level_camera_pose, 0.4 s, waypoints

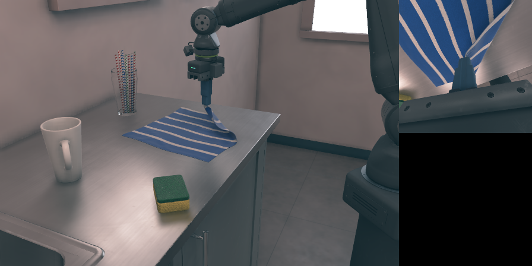R 19 347 1060, 0 100 0, 64 0 77, 0. Camera 446, 0 39 92, 100 0 0
R505587515500600500564500577000

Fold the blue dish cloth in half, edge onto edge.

R497587501500600501538499592000
